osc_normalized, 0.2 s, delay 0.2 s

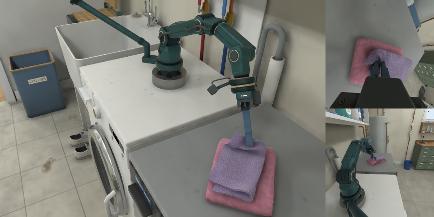R 395 339 88, 44 28 -85, 89 0 46, 7. Camera 990 275 595, -77 -24 -59, -29 96 0

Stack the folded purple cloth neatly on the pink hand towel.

[-0.035, -0.003, 0.057, -0.026, 0.024, -0.015, 0.88]
